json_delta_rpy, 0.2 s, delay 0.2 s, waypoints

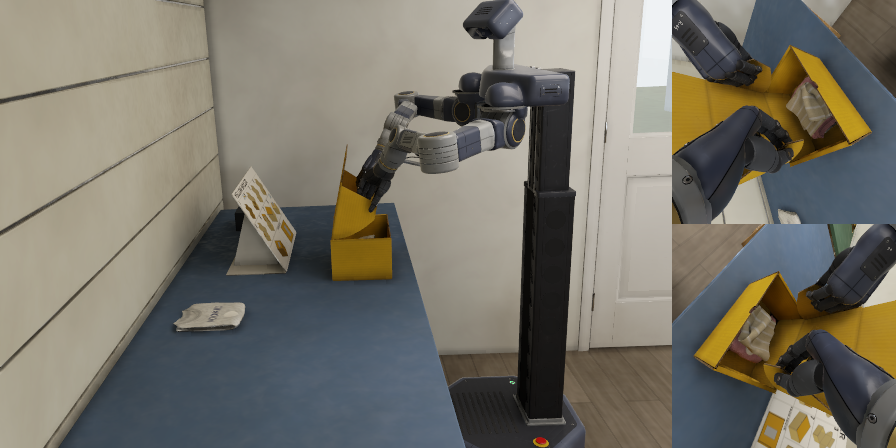R 434 -102 217, 41 -30 -86, 21 95 -22, 0, tips 15 39 124, 21 54 126, 4 53 125, -12 50 121, -28 50 109. L 436 89 217, 41 29 -86, -21 95 22, 0, tips 16 -41 123, 21 -56 125, 4 -55 124, -13 -53 121, -27 -54 109. Base. Camera 497 1955 728, 2 -96 -29, -100 -1 -4

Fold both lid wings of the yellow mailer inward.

{"right": {"position": {"x": -15.9, "y": -8.2, "z": -24.0}, "rotation": {"roll": -1.1, "pitch": -10.2, "yaw": 1.7}, "thumb": {"thumb_x": -0.8, "thumb_y": 12.0, "thumb_z": -4.5}, "index": {"index_x": -1.4, "index_y": -7.4, "index_z": -1.9}, "middle": {"middle_x": 0.1, "middle_y": -1.3, "middle_z": -0.6}, "ring": {"ring_x": 0.0, "ring_y": 0.1, "ring_z": 0.0}, "little": {"little_x": 0.0, "little_y": -0.1, "little_z": 0.0}}, "left": {"position": {"x": -16.1, "y": 5.8, "z": -24.0}, "rotation": {"roll": 0.8, "pitch": -10.4, "yaw": -1.5}, "thumb": {"thumb_x": -0.4, "thumb_y": -8.9, "thumb_z": -3.2}, "index": {"index_x": -0.4, "index_y": 4.8, "index_z": -1.5}, "middle": {"middle_x": 0.0, "middle_y": 0.5, "middle_z": -0.2}, "ring": {"ring_x": 0.0, "ring_y": 0.3, "ring_z": -0.1}, "little": {"little_x": 0.1, "little_y": -0.4, "little_z": 0.0}}, "base": {"forward": -0.1, "left": -0.4, "turn_left": 0.0}}
